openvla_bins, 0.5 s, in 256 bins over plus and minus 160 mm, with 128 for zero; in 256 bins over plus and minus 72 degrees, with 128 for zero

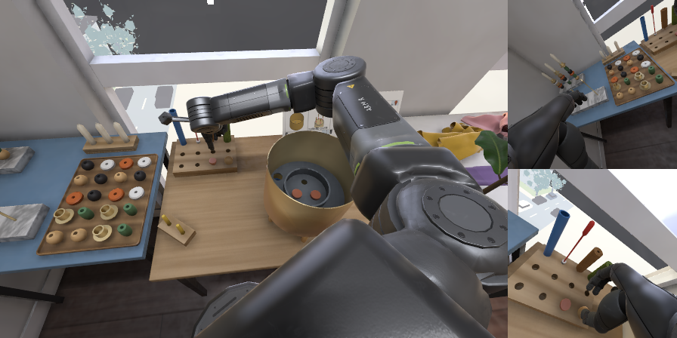R -140 -92 721, -2 61 79, -1 -80 61, 32, tips 14 23 124, 24 70 126, 7 70 125, -10 40 66, -22 39 60. L -547 208 253, -1 60 80, 36 75 -56, 96, tips 14 31 112, 21 -124 112, 4 -125 113, -13 -125 110, -29 -121 89. Base. Head -36 52. Camera 676, 2 -60 -80

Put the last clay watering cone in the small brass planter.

117 159 174 128 141 144 86 128 128 128 128 128 128 128 128 128 128 128 128 128 128 128 128 128 128 128 128 128 255 128 128 128 128 128 128 128 128 128 128 128 128 128 128 128 128 128 128 128 128
